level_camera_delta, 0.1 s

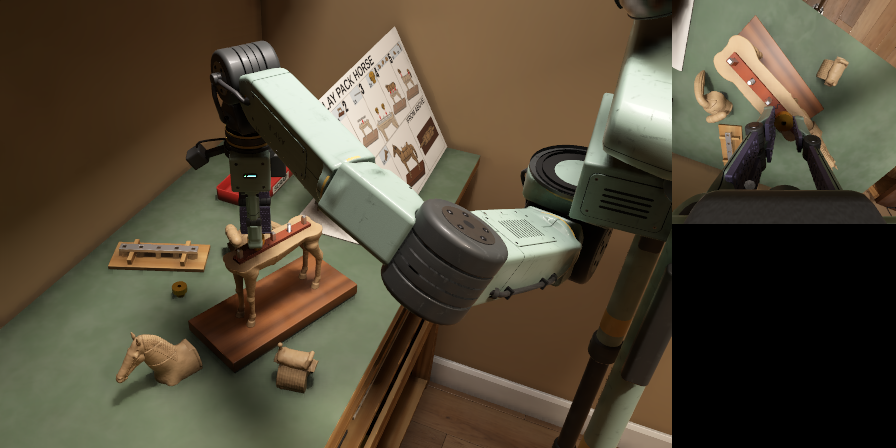R -103 599 776, 0 100 0, 7 0 -100, 22. Base. Camera 792, 1 60 80, 100 -2 0

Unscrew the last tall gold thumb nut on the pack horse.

R500499500500440500491 B500500500
